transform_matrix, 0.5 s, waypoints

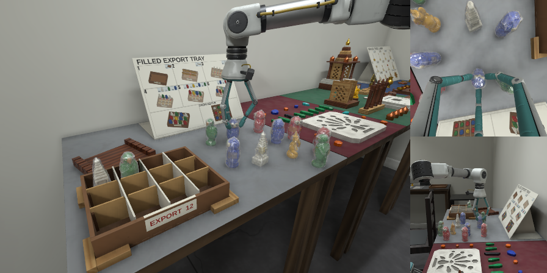R 690 -236 68, 0 0 -100, 72 70 0, 32, tips 0 -22 199, 19 12 200, -19 11 199. Base. Camera 211 219 320, 74 -53 -41, -58 -81 -1
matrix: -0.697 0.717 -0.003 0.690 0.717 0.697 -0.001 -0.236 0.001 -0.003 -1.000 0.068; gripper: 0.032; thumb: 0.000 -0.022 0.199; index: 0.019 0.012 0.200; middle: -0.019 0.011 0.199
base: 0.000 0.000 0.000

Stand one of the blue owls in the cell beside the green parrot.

matrix: -0.697 0.717 -0.002 0.683 0.717 0.697 -0.001 -0.196 0.001 -0.002 -1.000 0.162; gripper: 0.018; thumb: 0.000 -0.013 0.196; index: 0.005 0.003 0.195; middle: -0.006 0.004 0.195
